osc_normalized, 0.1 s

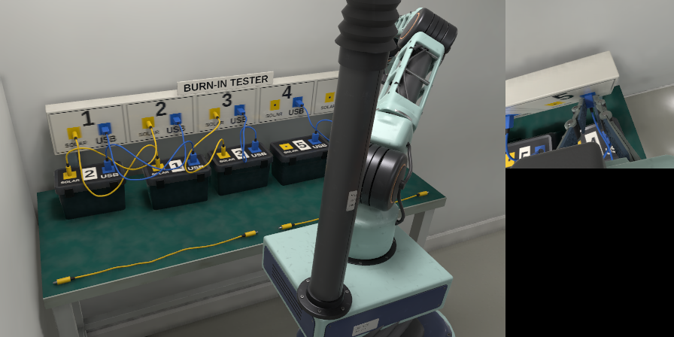R 671 -422 218, 52 1 -85, 0 -100 -1, 17. Camera -530 474 795, 78 -35 -52, -39 -92 4

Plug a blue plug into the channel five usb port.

[-0.007, -0.001, -0.003, 0.000, 0.000, 0.000, 0.57]
